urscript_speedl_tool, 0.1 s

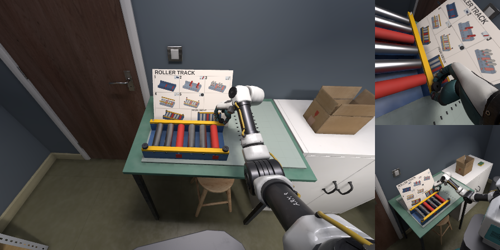R 173 556 589, 0 100 0, -68 0 74, 25, tips 15 26 124, 24 65 125, 7 67 125, -10 43 56, -22 41 51. Base. Camera 653, 0 71 71, 100 0 0

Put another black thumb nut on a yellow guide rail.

speedl(in_tool([0.000, 0.000, 0.000, 0.00, 0.00, 0.00]), a=5)
rq_move(170)
set_thumb([0.000, 0.000, 0.000])
set_index([0.000, 0.000, 0.000])
set_middle([0.000, 0.000, 0.000])
set_ring([0.000, 0.000, 0.000])
set_little([0.000, 0.000, 0.000])
set_base([0.000, 0.000, 0.00])
